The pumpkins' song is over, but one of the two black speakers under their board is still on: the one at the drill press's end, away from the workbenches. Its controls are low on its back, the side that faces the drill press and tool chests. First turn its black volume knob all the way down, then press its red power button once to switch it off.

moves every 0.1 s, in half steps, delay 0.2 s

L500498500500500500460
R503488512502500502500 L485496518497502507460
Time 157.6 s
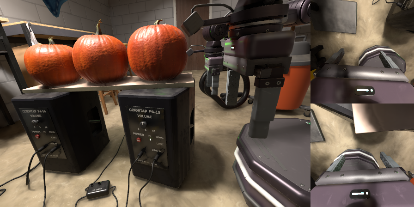C521 R555544393500600500518500598110e642478411 L536531308500600500518500598110e626477297

R507470531503498505500 L461490547493504516460
R511458551506496509500 L436482571489506525500
R513450561510496510500 L421478587489510533460
R512442565511498512500 L415476590489516541462
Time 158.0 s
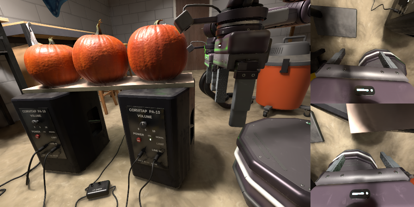C521 R555539397497600502517499598110e644477413 L530530315492600496520505598098e622478293

R511440567513498512500 L415474590491520545500
R510442565515498511500 L418472584494524546500
R510442565515498511500 L423472576494528546500
R510440565515498511500 L429472567496530546500
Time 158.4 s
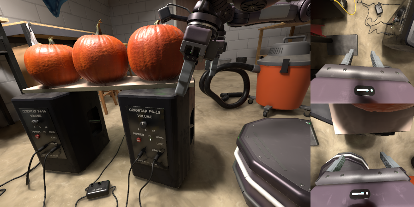C521 R558527412488599511516491598110e652475422 L511525335461592491528521594052e600475278

R510438565517500511500 L433472560498532548500
R510438565519500510500 L440472554498536548500
R508438566521500512500 L447472547498536546500
R508436564521502512500 L452472541500536545500
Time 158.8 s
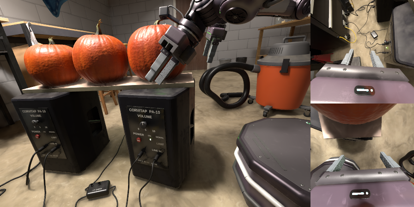C521 R560513427480595522516481597110e658470432 L495519349430572500538537585052e577465271

R508434564521502512500 L457472538500538545500
R507440560521502510500 L462472533498538546500
R505448550521502510500 L466472530499538543500
R503464532516502507500 L469474525499538543500
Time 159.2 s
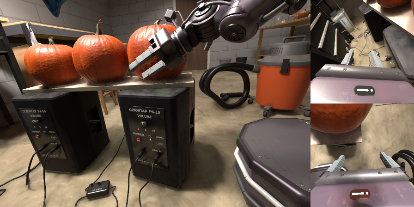C521 R561499441472588537519467593110e662461446 L484513358413545522545553572052e567458271

R501484514 L472476521499538543500
L480478519500536539500
L485478514501532533500
L494488510499522523500
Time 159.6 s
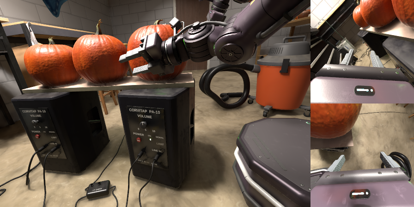C521 R561493447469584545522460589110e662454456 L477508363413516546544569558052e564456272

L498494502500510510500
hold
hold
hold
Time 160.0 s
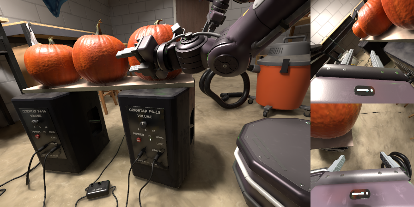C521 R561493447469584545521460589110e662454456 L476506365419505558542575552052e562456274

hold
R502498500 L502498500
R504498499
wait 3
L502496498
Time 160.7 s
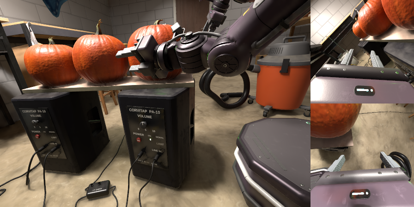C521 R562493447469584545521460589110e662454456 L476506365419505558542574552052e562456274

R502502498
R502506498e499514496 Le497504497
R502512500e499522494 L500498500e497510495
R502516500e499524496 Le496510491
R500518500e498524498 Le496510491
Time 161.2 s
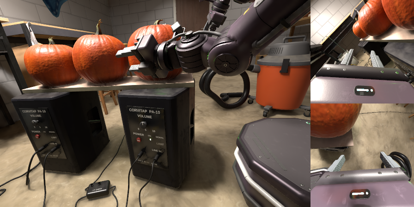C521 R562494447469584545521460589110e662454456 L476506364419505558542574552052e562456274

R500522500e498526498 Le495514489
R502526500e498530498 Le495516487
R502528500e498534498 Le495518485
R502530498e498538498 Le495518485
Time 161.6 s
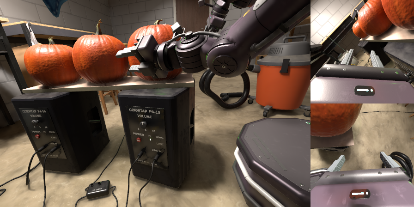C521 R562499447469584545521460589110e662459456 L476506364419505558542574552052e562459271

R502534498e498540498 Le494520483
R502536500e498542498 L502496500e494522483
R502538500e500544498 Le494522483
R502540500e499544496 Le495524485
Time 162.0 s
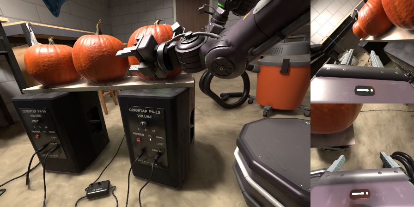C521 R562506447469584545521460589110e662467456 L476506365419505558542574552052e560463267

R502542500e498544498 Le497524486
R500542500e498544498 Le497524486
R500542498e498542500 Le497524486
R502542498e498540500 Le497524488
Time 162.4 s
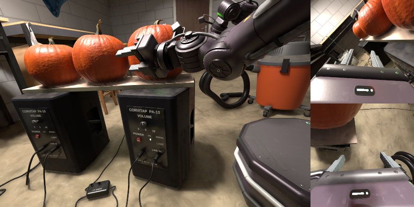C521 R562516447469584545521460589110e662476456 L476506364418505558542574552052e560468263

R502542500e498540500 Le495524489
R502542502e498542500 Le495524489
R502540500e498544498 Le495526489
R502538500e499546496 Le497526488
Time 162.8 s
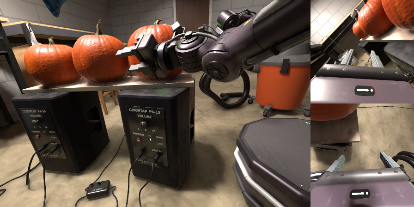C521 R562525447469584545521460589110e662485456 L476506365419505558542574552052e559473260

R500536500e499546496 L500498498e498526490
R500534500e499546496 Le496524491
R502532500e499544496 Le496524491
R502528498e499538496 Le498522492
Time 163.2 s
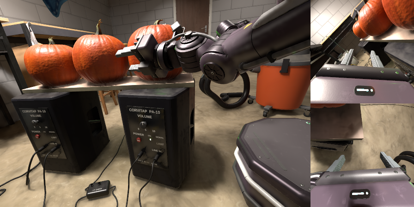C521 R562535447469584545521460589110e662494456 L476506365419505558542574552052e559479257

R502526498e498530498 Le499518496
R500522500e498524498 Le497514497
R500520500e498522498 L502500500e498512498
R500514500e498518498 L502500500e498510498
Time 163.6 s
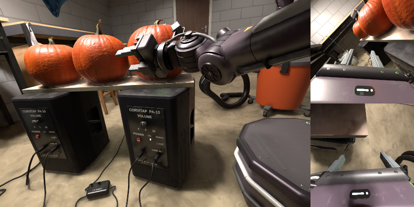C521 R562541447469584545521460589110e662502456 L476506364419505558542574552052e558483255

R502510500e500512498 Le500508500
R502508500e500508498
Re498506500
hold
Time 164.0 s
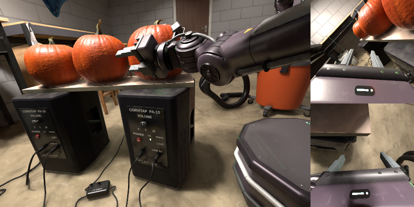C521 R562545447469584545521460589110e662506455 L476506364418505558542574552052e558485254

hold
hold
hold
L494500510502512508500
L486500520504526518500
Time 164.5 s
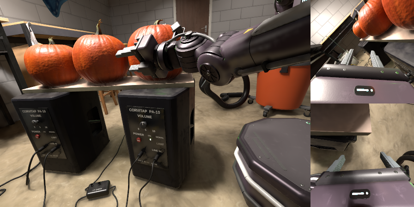C521 R562545447469584545521460589110e662506456 L476506364419505558542574552052e558486254

L480498523505534521500
L483496524505540523500
L487496523504542526500
L492496520500544527500
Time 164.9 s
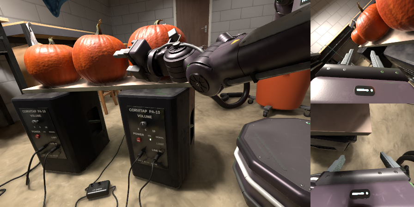C521 R562545447469584545521460589110e662506456 L473506368429495570542578547052e557486256

L496492517498544529500
L499490515498544529500
L505490511496544529500
L510488506494546530500
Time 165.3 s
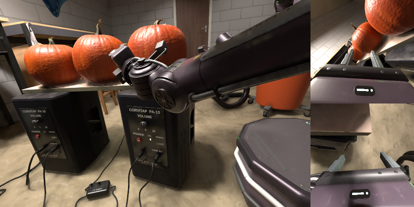C521 R562545447469584545521460589110e662506456 L470505373458483589538586534052e552486263

L515488503490546531500
L516488500488546531500
L520486496489546533500
L523486493487544534500
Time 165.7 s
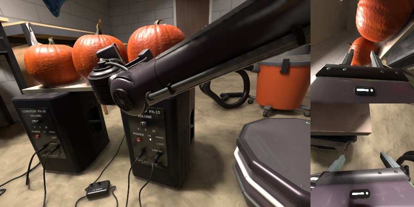C521 R562545447469584545521460589110e662506456 L471503374490481598529594521052e545485274

L524486489488540529500
L522486489489532525500
L515492493493518516500
hold
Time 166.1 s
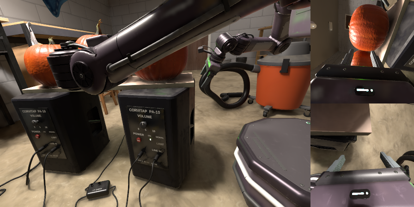C521 R562545447469584545521460589110e662506456 L475500373530495595506600504052e540479290

L504500499
hold
hold
hold
hold
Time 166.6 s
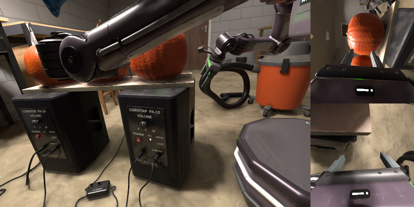C521 R562545447469584545521460589110e662506456 L477500372538500592500600500052e539477294

L504498499
hold
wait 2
R502502500 L504502499
R502510500e498514498 L504510499e501518514
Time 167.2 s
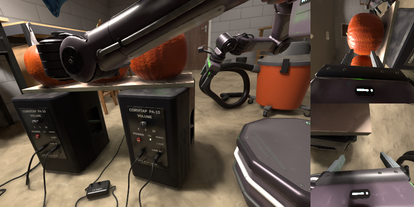C521 R562545447469584545521460589110e662506456 L477500372538500593500600500052e539478294

R500520500e497528497 L504520499e501528514
R500528500e497536497 L502528500e499532506
R502534498e498540498 L502532498e499536504
R502542498e498542498 L502540498e500542508
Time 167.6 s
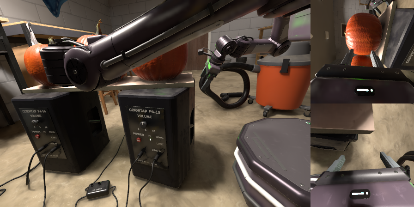C521 R562549447469584545521460589110e662509456 L477503372538500592500600500052e539481295

R500548500e497540503 L502548500e501546514
R500546500e497540503 L504546499e501546512
R502542500e498540500 L504540499e500542508
R502536500e500542498 L502534500e499538504
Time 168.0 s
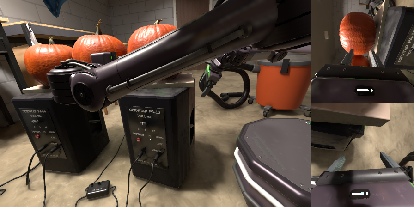C521 R562559447469584545521460589110e662517456 L477514372538500593500600500052e539490296

R502536500e499544496 L502534500e499538504
R502538500e499544496 L503536497e501540504
R500536500e498542498 L504536499e501540504
R500538500e498540498 L502538500e499540506
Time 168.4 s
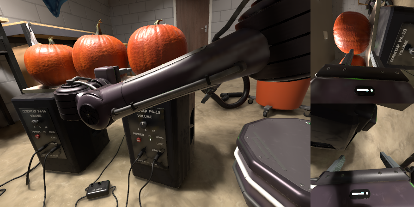C521 R562568447469584545521460589110e662525456 L477522372538500592500600500052e539499296

R502538500e498542498 L502538500e499540506
R502536500e500544498 L502536500e501540504
R500538500e498544498 L502538498e501540504
R500538500e498544498 L503538497e501540504
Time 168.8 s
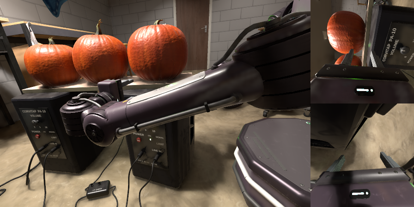C521 R562576447469584545521460589110e662534456 L477530372538500592500600500052e539507296

R500536500e498542498 L504536499e501540504
R502534500e500542498 L502534500e499538504
R502538500e500542498 L502536500e499540506
R502538500e498542498 L502536500e501540504
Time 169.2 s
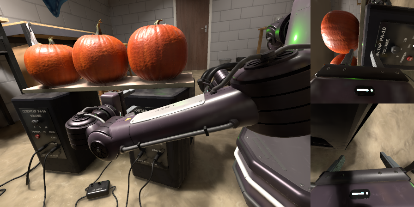C521 R562586447469584545521460589110e662543456 L477540372538500592500600500052e539516296

R500540500e498542498 L502538500e501540504
R500540498e498542498 L502538500e501540506
R500536498e498542498 L504536499e501540504
R500534500e500542498 L502534500e500538502
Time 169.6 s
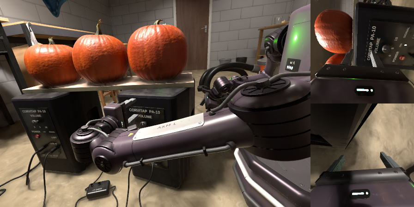C521 R562595447469584545521460589110e662552456 L477549372538500593500600500052e539525296

R502538500e500542498 L502538498e499540504
R502540500e500542498 L502538500e501542506
R500536500e500542498 L502536500e501540504
R500536500e498542498 L502534500e500538502
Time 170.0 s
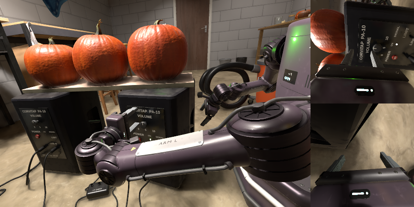C521 R562603447469584545521460589110e662561456 L477557372538500592500600500052e539534296

R500538500e498542500 L502538500e501540504
R502536500e500542498 L502536500e500540502
R502530500e501544494 L502530500e500538498
R500522500e501540494 L502520498e499530496
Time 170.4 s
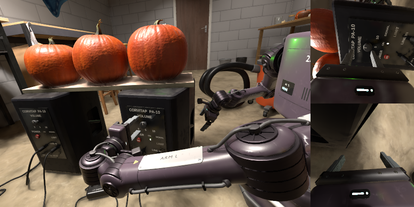C521 R562612447469584545521460589110e662569456 L477566372538500592500600500052e539543296

R500512500e499524496 L502512500e500518498
hold
hold
hold
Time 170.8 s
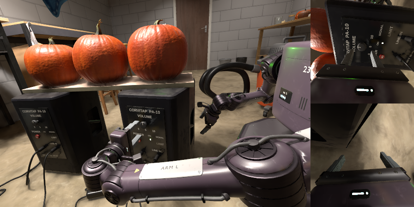C521 R562616447469584545521460589110e662577455 L477570372538500592500600500052e539549295

hold
hold
L514498509
L527498521500500500492
L526496527
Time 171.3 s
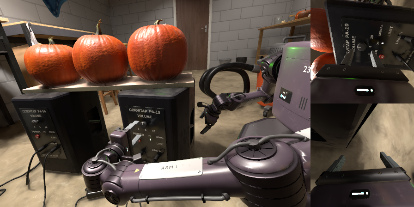C521 R562616447469584545521460589110e662577455 L477570372538500593500600500052e539549295

L521496528
L515498523
L509500514
L504498507
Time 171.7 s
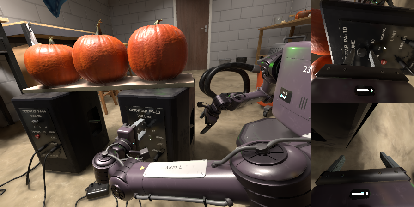C521 R562616447469584545521460589110e662577455 L482570378538500592500600500044e539547290

hold
hold
L502500500500502500460
L502500500500502500460
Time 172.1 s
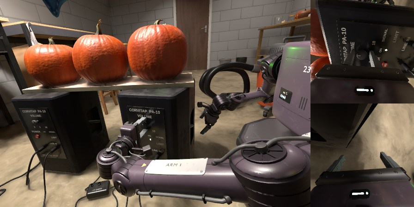C521 R562616447469584545521460589110e662577455 L483570380538500593500600500044e539547290

L502498500500500502460
L502498500
hold
L500500500500500500465
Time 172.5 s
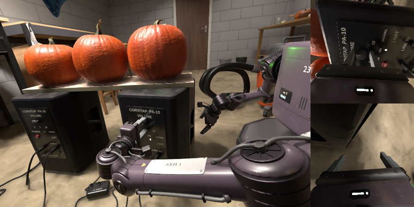C521 R562616447469584545521460589110e662577455 L483570380539500592500600500044e539547291

hold
hold
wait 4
L502502500487500470500
L500502500474500438500
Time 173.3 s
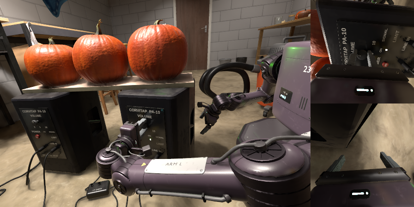C521 R562616447469584545521460589110e662577455 L483570380539500592499600500031e539547291

L500502500465500418500
L500502500458498405500
L502504500458498401500
L502504500458500401500
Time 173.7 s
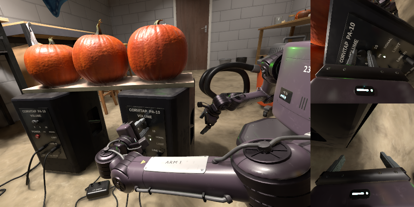C521 R562616447469584545521460589110e662577455 L483569380539500592529595488031e539546289

L502506500457500399500
L504506499455500399500
L504506499455502399500
L506508499457502399500
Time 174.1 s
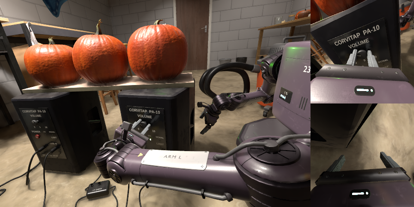C521 R562616447469584545521460589110e662577455 L483569380538499592587534464031e538544288

L506508499459502407500
L508506498463502418500e498496519
L508506498471502435500e499498515
L509506496479502453500
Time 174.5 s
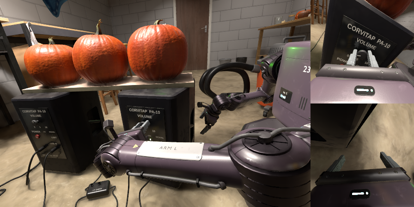C521 R562616447469584545521460589110e662577456 L482569381538500593583456466031e537542292

L509506496489502476500
hold
hold
L509504496497504495514
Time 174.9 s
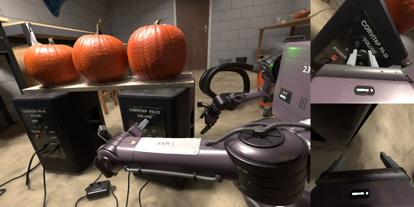C521 R562616447469584545521460589110e662577456 L482569381537500593563427475032e537542294

hold
hold
hold
L501498496
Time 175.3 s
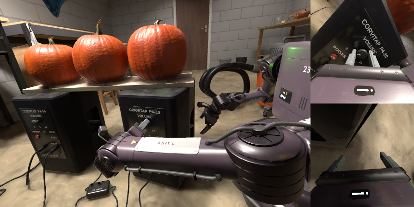C521 R562616447469584545521460589110e662577456 L483570380538500593562426475037e537542294

R500500500 L495500479
L489506461500498500460
L477530472495490505460
L469558497488484509460
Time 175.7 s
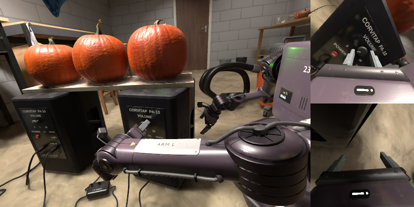C521 R562616447469584545521460589110e662577455 L482570377539501592561425475046e537541294

L468568511484480510500
L469568519482478512500
L471568525484478512465
L475564528486480509500
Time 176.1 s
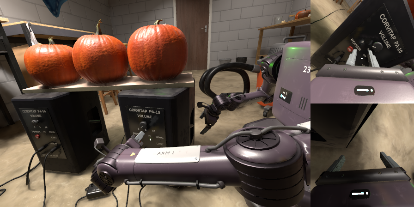C521 R562616447469584545521460589110e662577456 L476583376527512596568427490027e538544295

L490538529489488506500
L503510524
L511496522
L510498518
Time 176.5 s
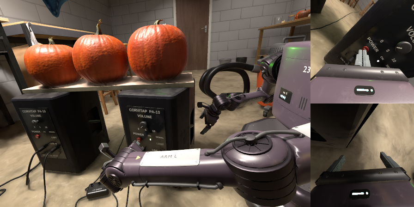C521 R562616447469584545521460589110e662577456 L472594382515522596572431504000e538548298

L506498511
hold
L503498503
hold
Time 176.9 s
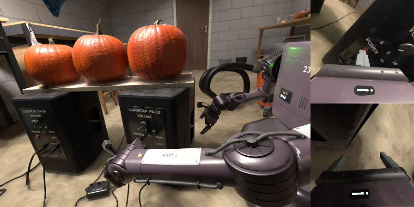C521 R562616447469584545521460589110e662577456 L473594385514522596572431505000e539548297

hold
L495498485
L487496462500500500540
L487490439500500500540
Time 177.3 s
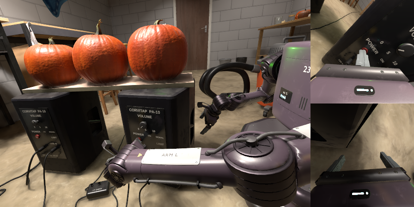C521 R562616447469584545521460589110e662577456 L473594385515522596572431505000e539548298

L488484425502500500540
R500498500 L495478423502500500540
L502478434500500500540
L504484460500500500536
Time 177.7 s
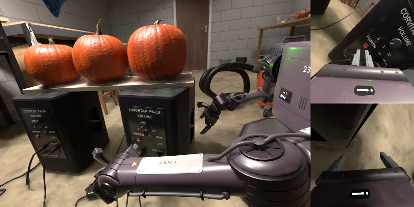C521 R562616447469584545521460589110e662577456 L470592371515521597572431504020e538546293

hold
L502498500
hold
hold
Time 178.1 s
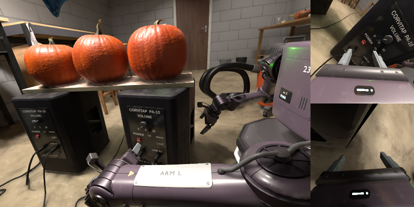C521 R562616447469584545521460589110e662577455 L470589364515521597572431504064e539545285

hold
L500498500
hold
hold
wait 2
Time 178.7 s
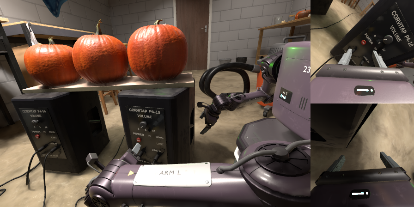C521 R562616447469584545521460589110e662577455 L470589364515521597572431504064e539545285

hold
hold
hold
hold
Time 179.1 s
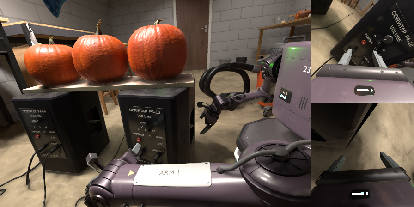C521 R562616447469584545521460589110e662577455 L470589364515521597572431504064e539545285

hold
hold
hold
hold
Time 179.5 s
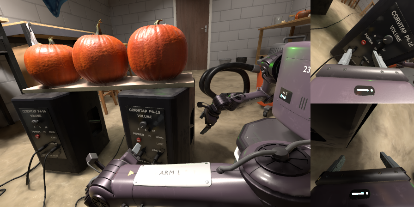C521 R562616447469584545521460589110e662577455 L470589364515521597572431504064e539545285

done
